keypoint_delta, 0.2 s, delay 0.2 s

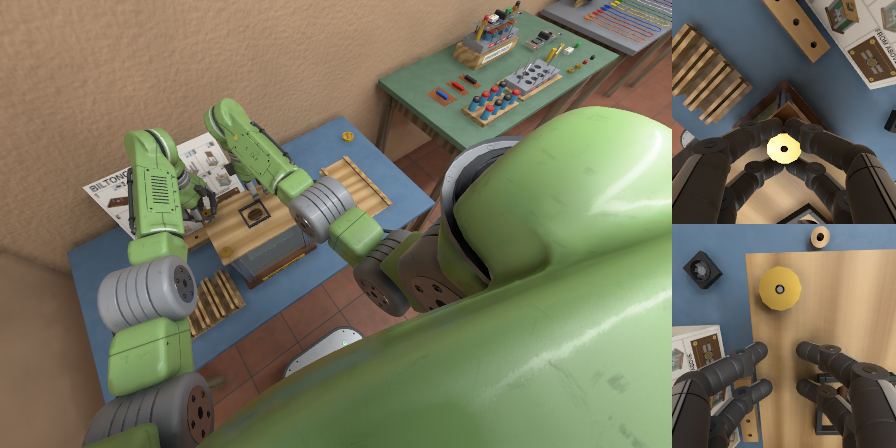R -240 655 475, -1 100 1, 57 1 -82, 24, tips 19 -21 147, 18 18 147, -18 19 147, -18 -19 147. L -373 650 384, 0 100 0, 14 0 99, 0, tips 19 8 146, 18 -9 146, -18 -7 145, -18 9 145. Base. Camera 1669, 0 88 47, 100 0 0

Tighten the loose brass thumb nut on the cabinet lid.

R502512498498500503505499493t500502500i500508503m500507502r500498500 L499500501502500494500500504t499500500i500501500m500499500r500500499 B500500500
